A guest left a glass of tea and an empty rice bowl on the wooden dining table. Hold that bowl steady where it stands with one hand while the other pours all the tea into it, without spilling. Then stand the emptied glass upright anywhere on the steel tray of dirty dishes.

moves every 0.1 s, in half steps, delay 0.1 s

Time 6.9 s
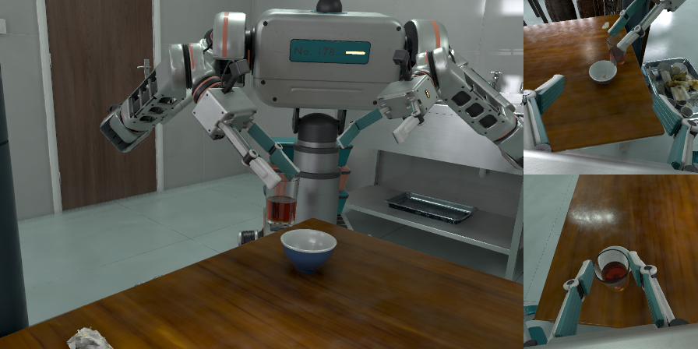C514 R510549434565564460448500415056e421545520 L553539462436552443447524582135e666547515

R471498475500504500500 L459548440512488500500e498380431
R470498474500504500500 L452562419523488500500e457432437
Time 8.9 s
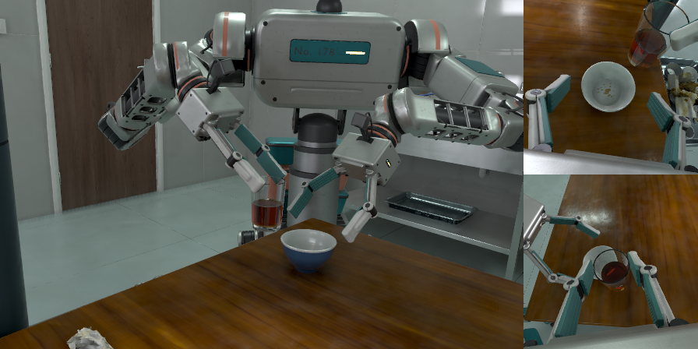C514 R504549429564564459446500416056e420544519 L527570430442568456440500580115e642533494

L482526485
hold
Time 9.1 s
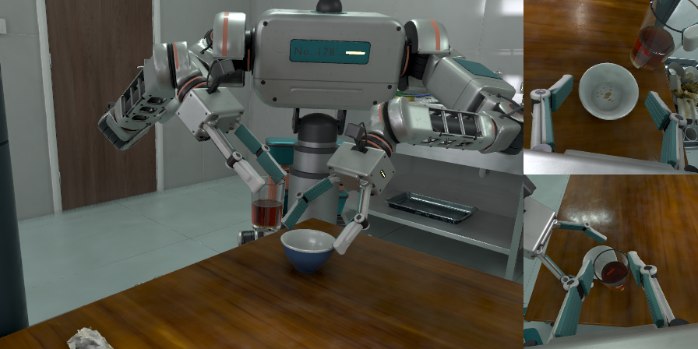C514 R504549429564564459446500416056e420544519 L525574428441568457440500580114e639535494

hold
L498502501500500500474
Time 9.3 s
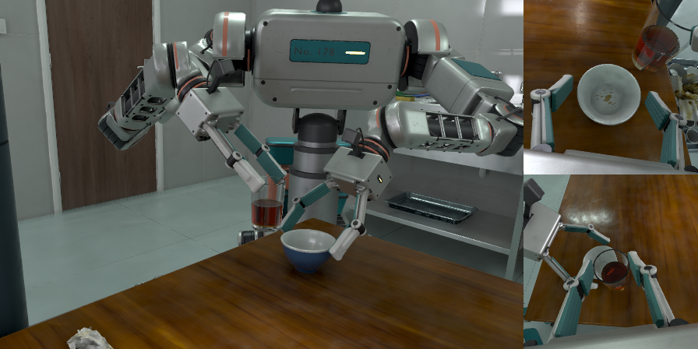C514 R504549429564564459446500416056e420544519 L524576427441568457440500580114e637536494

hold
hold
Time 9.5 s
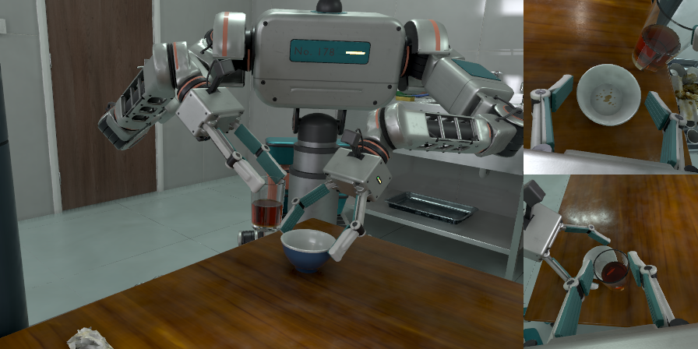C514 R504549429564564459446500416056e420544519 L524576427441568456440500580113e637536494

hold
hold
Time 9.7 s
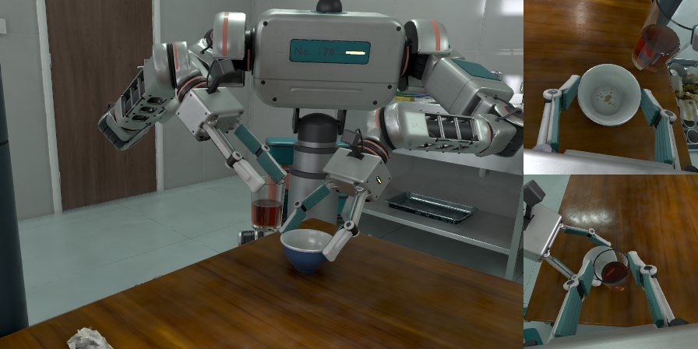C514 R504549429564564459446500416056e420544519 L524576427441568456440500580093e637536494

hold
hold
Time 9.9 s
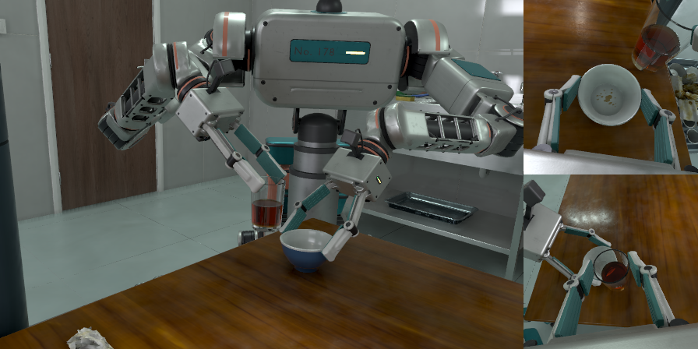C514 R504549429564564459446500416056e420544519 L524576427441568456440500580093e637536494

hold
R505502497500496512500
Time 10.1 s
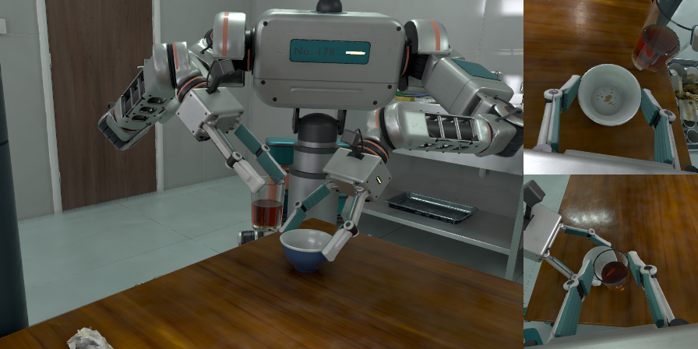C514 R504549429564564459446500416056e420544519 L524576427441568456440500580093e637536494

R509504495500492523500
R512506488500486535500
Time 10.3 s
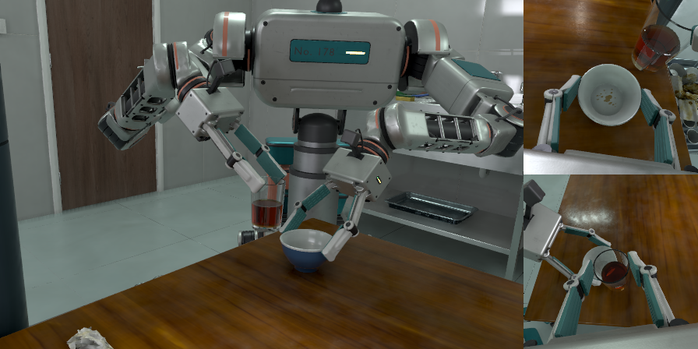C514 R504549429564565459446499416056e420543519 L524576427441568456440500580093e637536494

R514508485499480540500
R515510482496474540500
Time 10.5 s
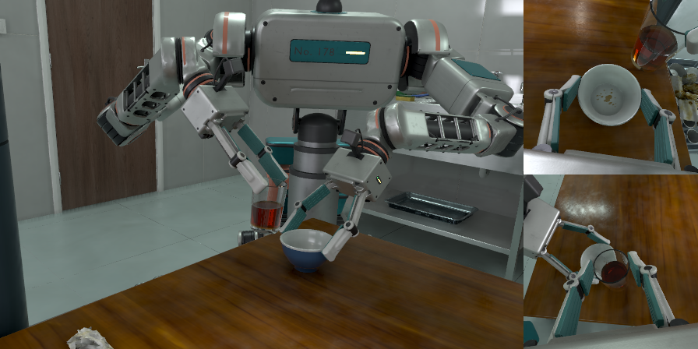C514 R505550428558572462451494413056e421537513 L524576427441568456440500580093e637536494

R516512481495468538500
R516514481492466537500
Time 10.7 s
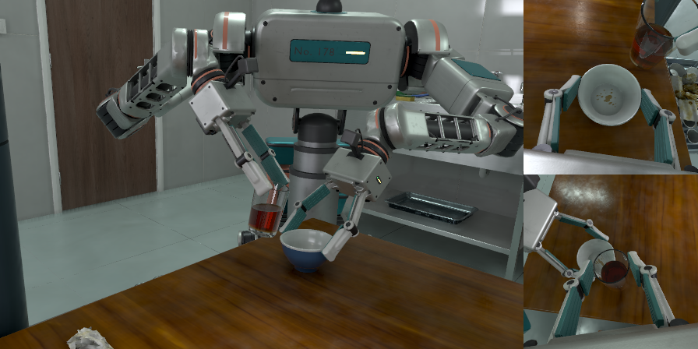C514 R506551427554577464456489411056e423534510 L524576427441568456440500580093e637536494

R516514481491462536500
R517516482490460534500
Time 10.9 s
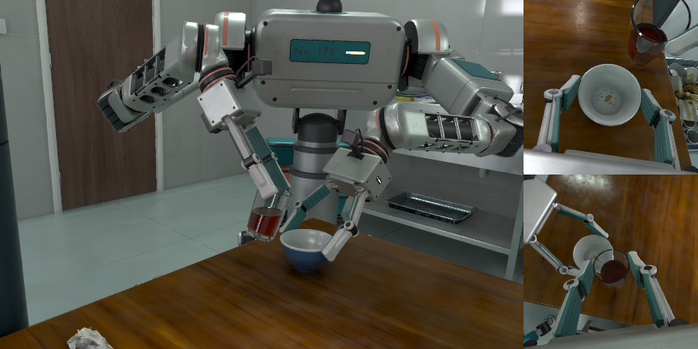C514 R508552425547582469469482407056e426528504 L524576427441568456440500580093e637536494

R517516482491460531500
R519514484489460528500
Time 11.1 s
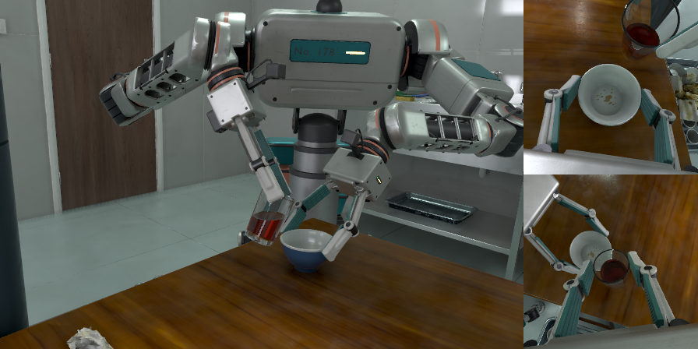C514 R509553424544585471478479405056e427526502 L524576427441568456440500580093e637536494

R520514486488458526500
R520514490485458525500
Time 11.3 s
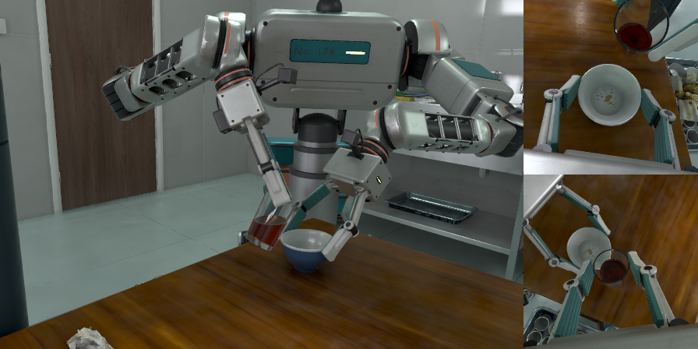C514 R510555422540588473491475404056e430523500 L524576427441568456440500580093e637536494

R520514490485458525500e527482479
R521512492484456524500e525484483
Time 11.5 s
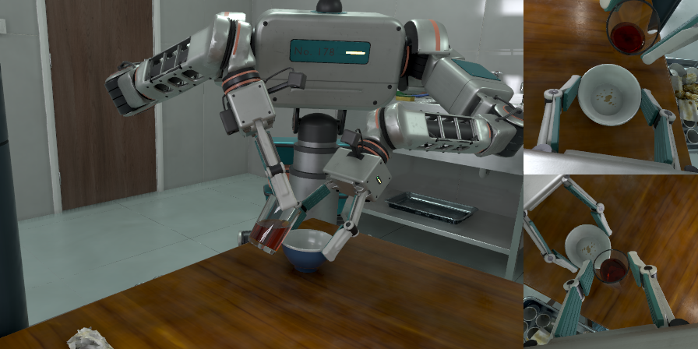C514 R512556421537589475504471404056e432520497 L524576427441568456440500580093e637536494

R520512495483456522500
R520510495480456521500
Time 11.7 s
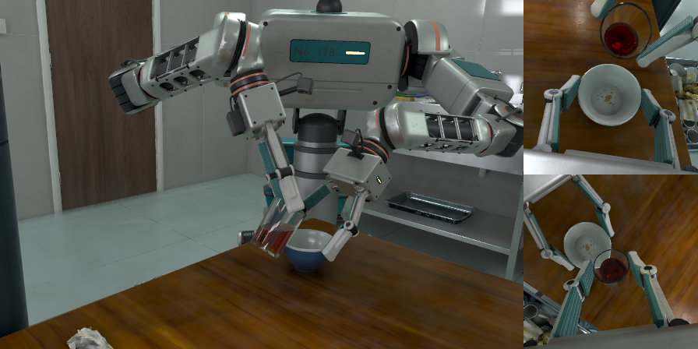C514 R514557421534591475517468407056e435519496 L524576427441568456440500580093e637536494

R521510499479456520500
R519508500480458517500
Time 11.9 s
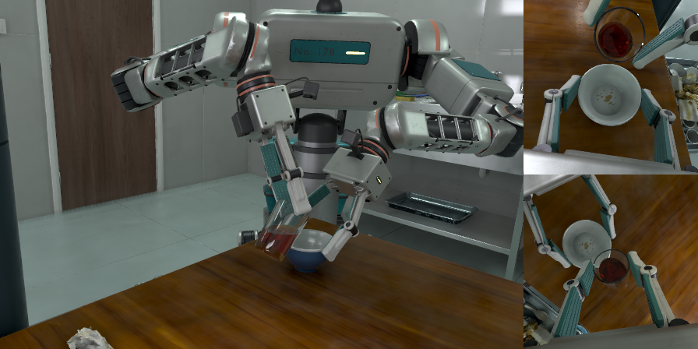C514 R515558420532591474530465412056e436518495 L524576427441568456440500580093e637536494

R517508501480462514500
R513506502482466513500
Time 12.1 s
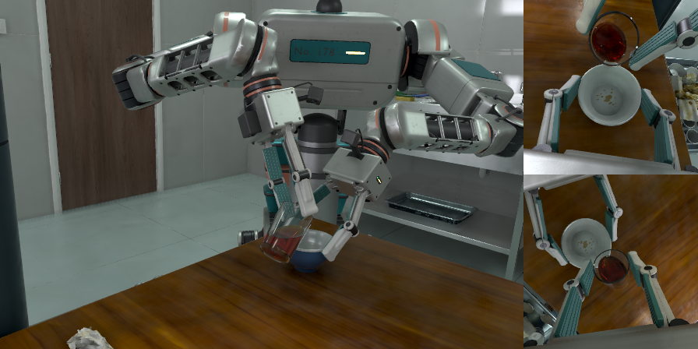C514 R517559420530591473543462418056e437517494 L524576427441568456440500580093e637536494

R511506503485470509500
R510502501486474508500
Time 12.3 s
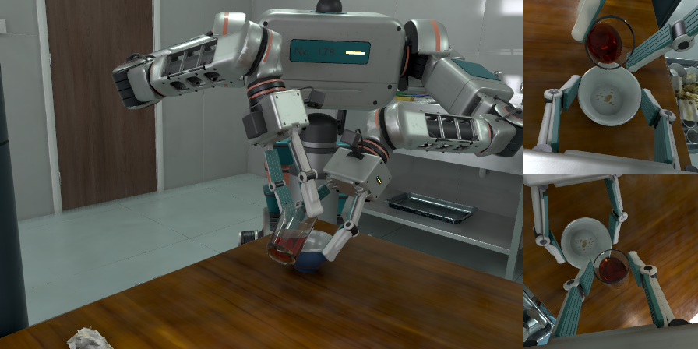C514 R518560420530591471552459425056e437517494 L524576427441568456440500580093e637536494

R508502502486476508500
R508500502485476507500
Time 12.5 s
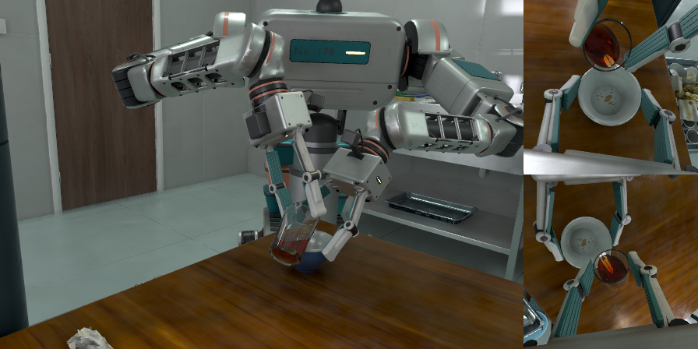C514 R519560421530591470558458431056e436517494 L524576427441568456440500580093e637536494

R508500502485476507500
R507502503487476505500
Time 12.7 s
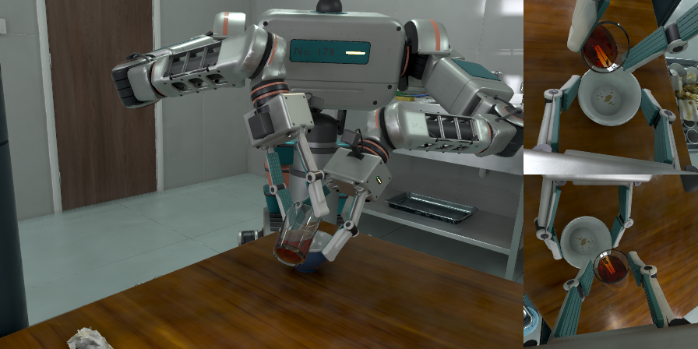C514 R520560421530590468565456438056e436516495 L524576427441568456440500580093e637536494

R507502503487476505500
R507502503484478505500
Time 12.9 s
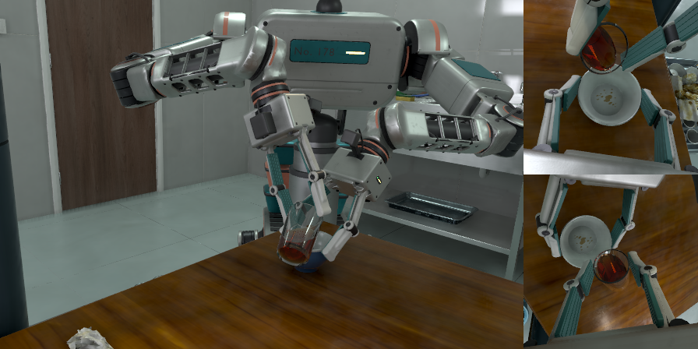C514 R520560421531589467568455442056e436516495 L524576427441568457440500580093e637536494

R507502503484478505500
R506504506484478505500
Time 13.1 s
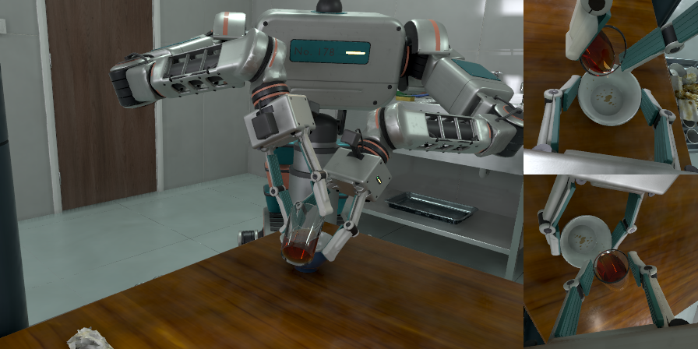C514 R521560421532588466573454449056e435517495 L524576427441568457440500580093e637536494

R506504506486478504500
R506504506483478503500
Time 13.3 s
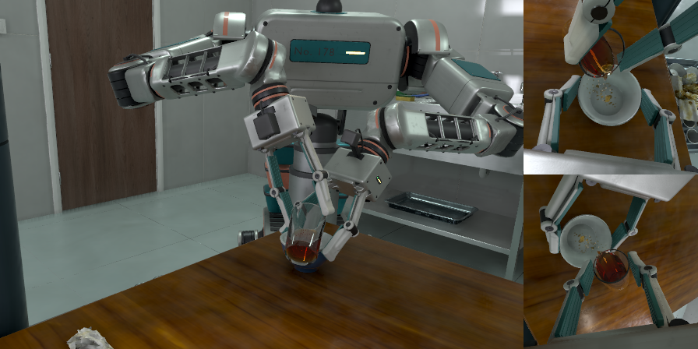C514 R521561421533587463577453457056e433517496 L524576427441568457440500580093e637536494

R506502506482476501500e485518514
R507502508480476502500
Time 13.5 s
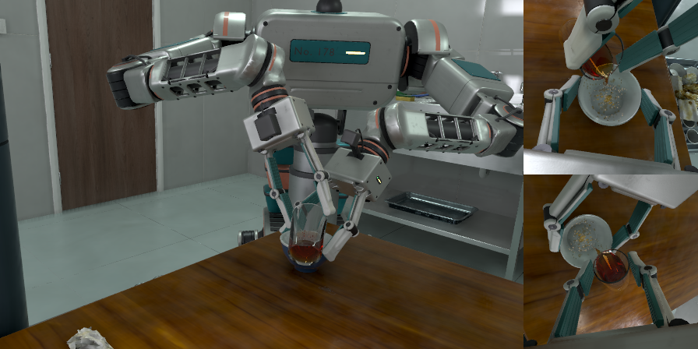C514 R522561422534586462579452462056e433518496 L524576427441568457440500580093e637536494

R504502507479474501500
R505504509478474502500
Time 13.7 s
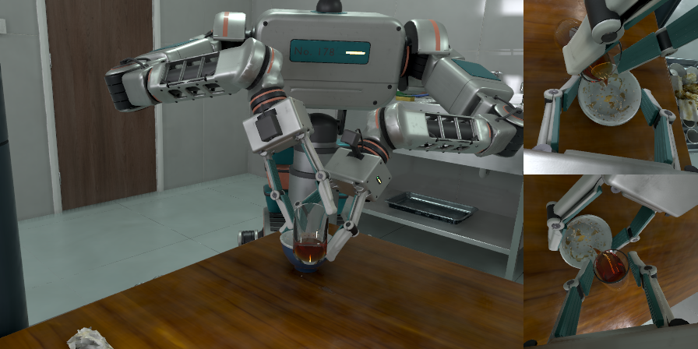C514 R522561422536584460582451470056e431519498 L524576427441568457440500580093e637536494

R502504508477474500500
R503504510477474500500
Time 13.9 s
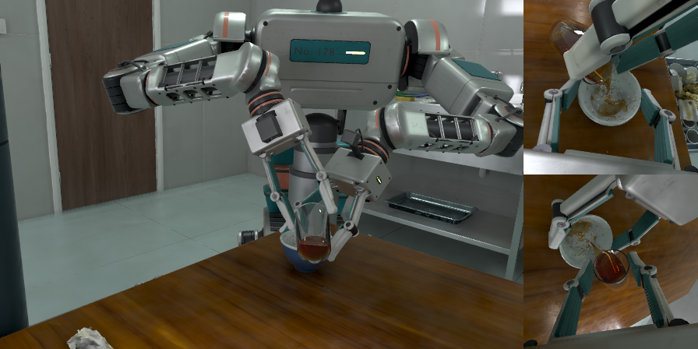C514 R523562423540581458584449481056e429521500 L524576427441568457440500580093e637536494

R501504509476474498500
R503504510476476498500
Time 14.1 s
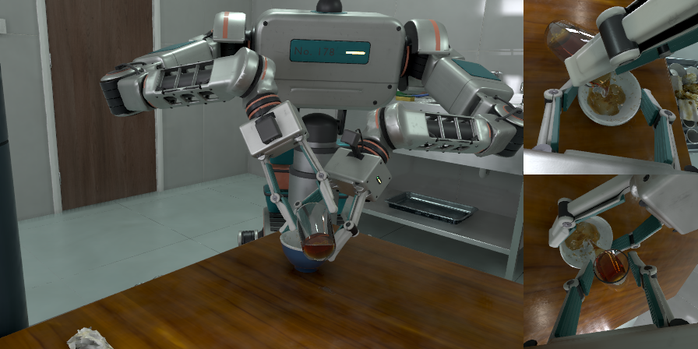C514 R523562424542579456585449488056e427522501 L524576427441568457440500580093e637536494

R502504511475480497500
R502504511475482497500
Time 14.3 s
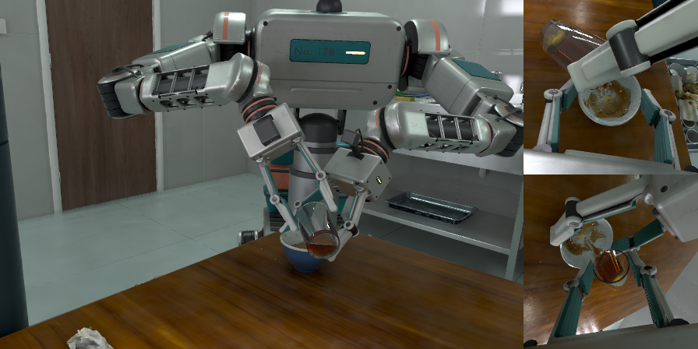C514 R523563424545576454585448498056e425524503 L524576427441568457440500580093e637536494

R499506510475484497500
R499506510474486495500
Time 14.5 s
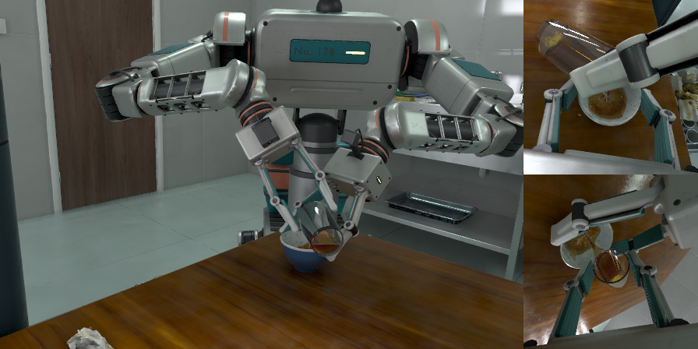C514 R523563425548573451585447506056e423526505 L524576427441568457440500580093e637536494

R497508511474488495500
R497506511471492494500
